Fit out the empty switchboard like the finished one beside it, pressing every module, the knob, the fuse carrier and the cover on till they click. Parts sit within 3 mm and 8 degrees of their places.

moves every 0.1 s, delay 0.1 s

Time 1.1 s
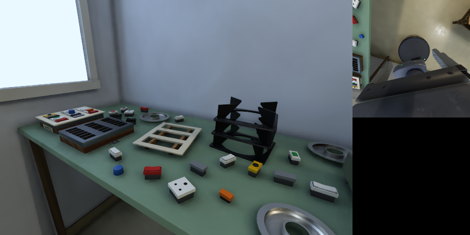C519 R441496263500600500506500400110e359420272

hold
B503499503
B511497511
B522495521
B534493532
B544491541
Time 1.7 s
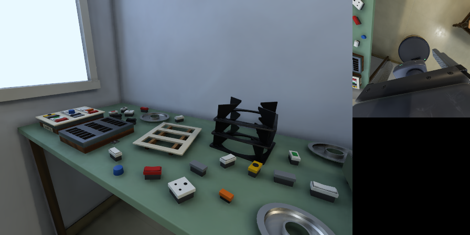C519 R448496265500600500511500401110e363420272

B552490549
B558489555
R501500500 B562488559
B563488560
B564488561
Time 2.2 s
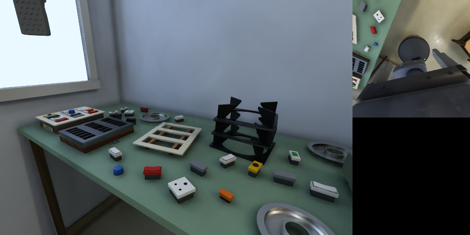C519 R478496282500600500530500405110e392420272

B563488561
B559489556
B554490552
B546491544
B537492536
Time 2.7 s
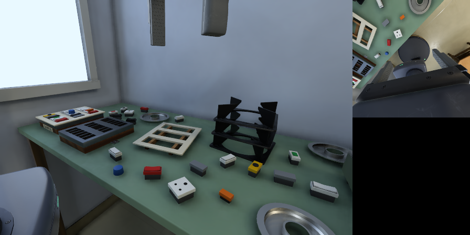C519 R505496306500600499550500413110e424420278

B527494526
B516496516
hold
hold
hold
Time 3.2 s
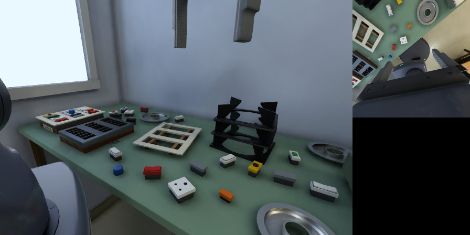C519 R513496315500600499556500417110e436420282

hold
R502504509500499500460
R504510518500498500460
R505524526500497500460
R506537529500496500463
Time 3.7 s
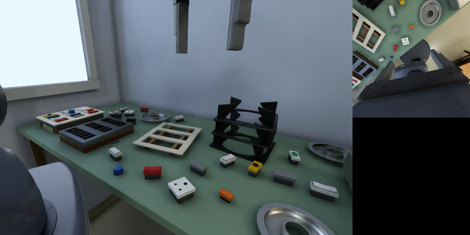C519 R514499320500600499557499418096e439420283

R506548531500495500500
R505553529501495500500
R505556526501495500500
R505558524500495500500
R504559522500495500500
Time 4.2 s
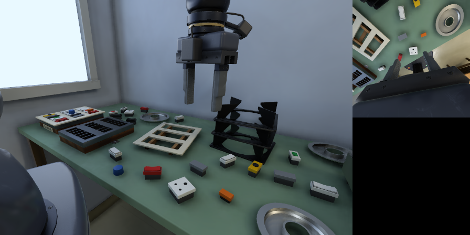C519 R516527336500600499564499424064e456421294

R504558520501495500500
R503555517501495499500
R503551514501495499500
R502540510
R501526505500498500500
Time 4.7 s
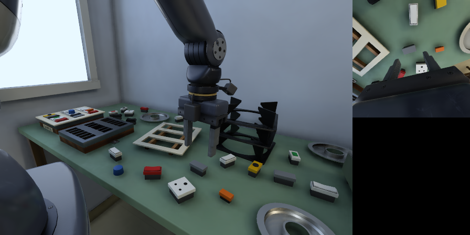C519 R518557346500600499571499430064e476430312

R500512501
R500504500
hold
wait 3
R500499498
hold
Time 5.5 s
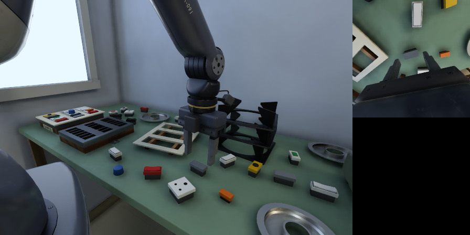C519 R518562347500600499572499431064e481434316

R499499499
hold
hold
hold
R500503500
R500507501
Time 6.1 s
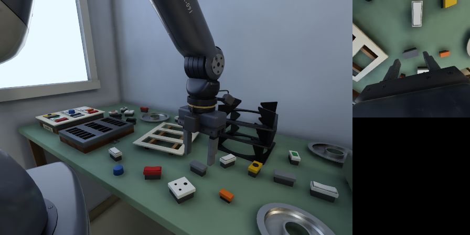C519 R518562347500600499572499431064e480434316

R500510501
R500510500
R500510499
R500509499
R499505499
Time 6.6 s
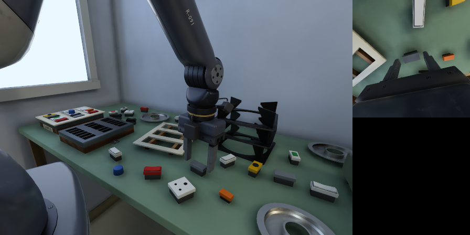C519 R518568347500600499572499431064e483436319

hold
hold
hold
R500499499501500500469
hold
hold
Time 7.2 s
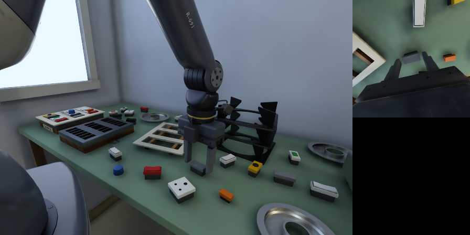C519 R518568347500600500572500431055e484437319

hold
hold
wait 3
R499490500500501500500
R496479502500504500500
R484471509500511500500
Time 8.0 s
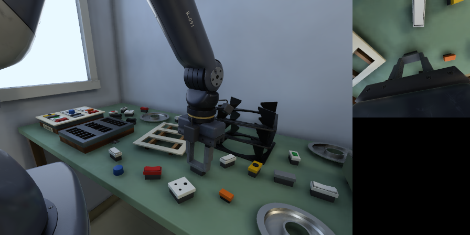C519 R518567347500600500572500430044e483436318

R470469517500518500500
R458472525500523500500
R451479528500525501500
R448484530500525501500
R446487531500525501500
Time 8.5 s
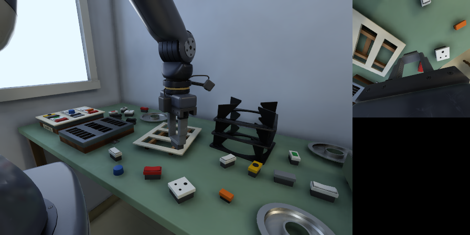C519 R501553358500600499544499410044e467428315

R446490532501525501500
R447493532501525501500
R446495533500526501500
R445497532500526501500
R446499532501525501500
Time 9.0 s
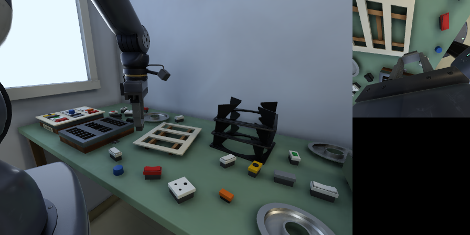C519 R472547375500600499498499400044e454427319

R446501532501525501500
R450505530500524501500
R454509528500522501500
R467513520500517500500
R480514511501512500500
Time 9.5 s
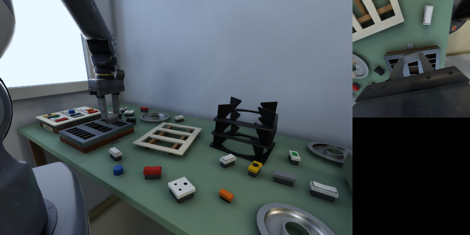C519 R444549392500600499455499411044e444432330

R491509505501506501500
hold
hold
hold
hold
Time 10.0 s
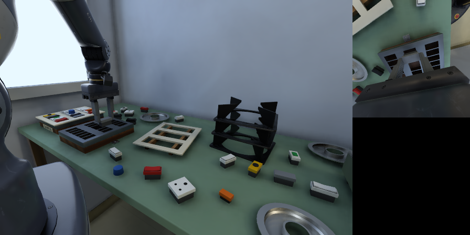C519 R439553395499600500445500416044e442434335

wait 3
R501503500
R502506500
R502507500
R501507500
R501507499
R500508499
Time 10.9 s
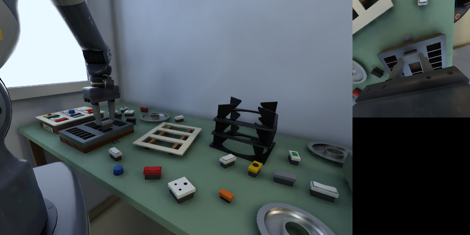C519 R439556396499600500445499416044e442436337

R500509499
R500510500
R501512499
R501513499
R501518498
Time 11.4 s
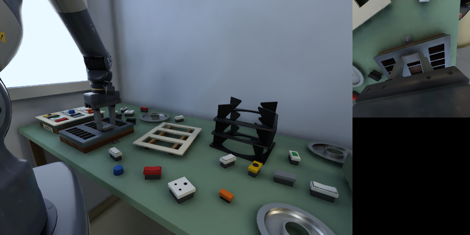C519 R439561396499600500445500416044e442438340

R501520498
R501516498
hold
hold
R501508498
R501500498
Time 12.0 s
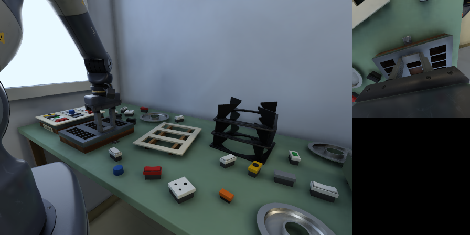C519 R439563396499600501445500416044e442439341

R501498498
hold
hold
R500498498499500500510
hold
hold
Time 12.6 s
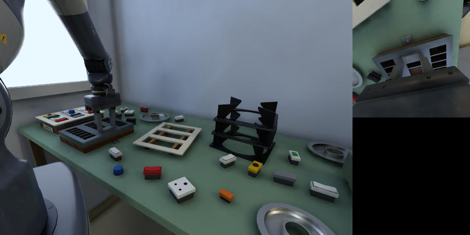C519 R439563396499600501445500416044e442439340

hold
hold
hold
R502490499500499500486
R506481497500497500500
R522478490500492500500
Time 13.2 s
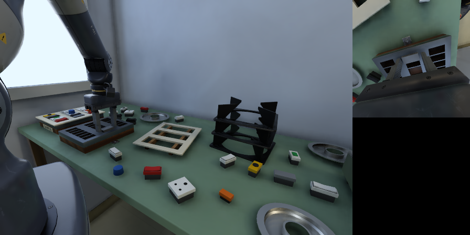C519 R439561396499600500446499416053e442438340

R538481483500487500500
R549483479500484500500
R554486477500483499500
R556489475500482499500
R557491475500482500500
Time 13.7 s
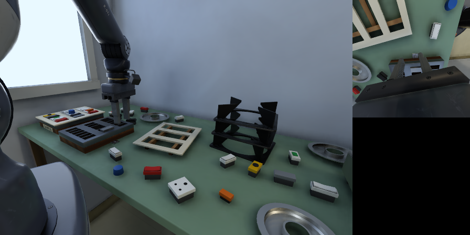C519 R460551387499600500467499406040e451431328

R558492475500482500500
R556494476500482499500
R557495476500482499500
R557495476500482499500
R558495475500482499500
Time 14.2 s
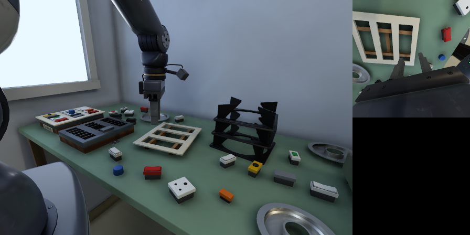C519 R491547374499600500500500400040e462429320

R558496475500481499500
R557497476500481499500
R558498476499482499500
R558500476499482499500
R555505477500483500500
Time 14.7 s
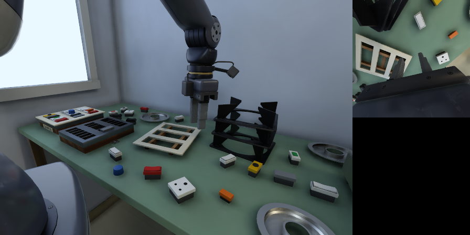C519 R522545361499600500534500406040e475431316

R536521485500488500500
R517537493500494499500
R506537498
R501526499
R499514499
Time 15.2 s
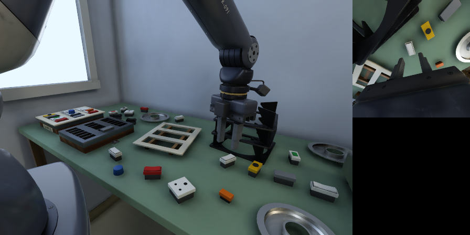C519 R539558354499600500551500414040e489440319

hold
hold
hold
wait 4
R500503499
R500506499
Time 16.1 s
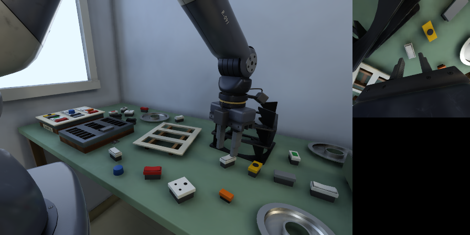C519 R538561354500600500551500414040e491441320

R500508499500499500500
R500508499
R500508500
R499508500
R499507499
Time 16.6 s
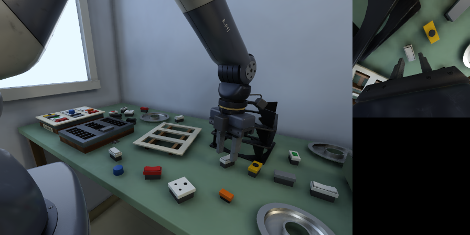C519 R539566354500600500551500414040e493443321

R500506499
R500504499
hold
hold
hold
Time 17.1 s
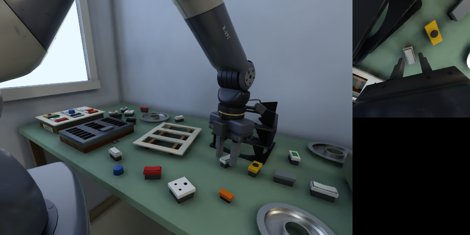C519 R539569354500600500551500414040e494445322

R499499499500500500473
hold
hold
hold
hold
hold
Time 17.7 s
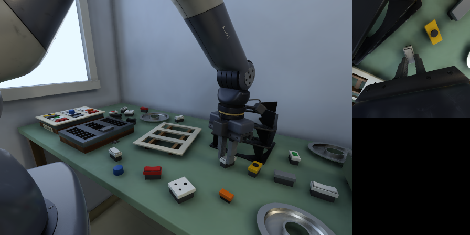C519 R538569354500600499551500414021e494445322

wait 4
R499490500
R496478501500499500500
R483468506500497500500
R468464512500496500500
R455467519500495500500
R447472523500494500500
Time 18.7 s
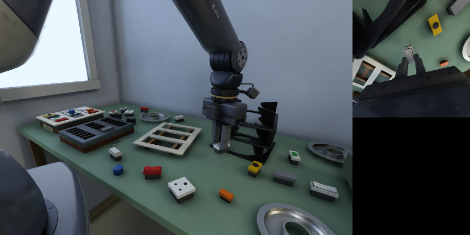C519 R532557357500600499554499416021e485437319

R444480524500494501500
R442484524500494501500
R440487524500494501500
R440489525501494501500
R441492525501494501500
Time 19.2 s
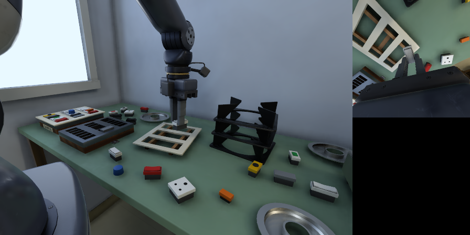C519 R501545371501600499564499423021e466429319

R440493526500494501500
R440495526500494501500
R440497526500495501500
R441499526500495500500
R441500526501494500500
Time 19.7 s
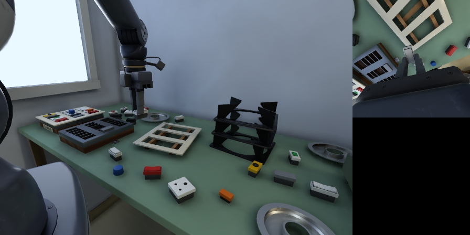C519 R469542385500600499571499430021e453428322

R440502526501494501500
R441503526500494501500
R442506526500494501500
R441510526500494501500
R446515524501495501500
